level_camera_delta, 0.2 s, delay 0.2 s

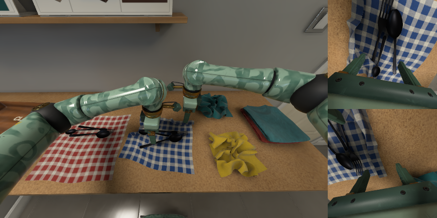R 104 389 345, -2 100 0, 15 0 99, 70. L -38 401 259, 0 100 0, -8 0 -100, 88. Base. Head 0 46. Camera 1265, 0 72 70, 100 0 0

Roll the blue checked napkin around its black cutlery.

R500500500 L501503499500500500500 B500500500
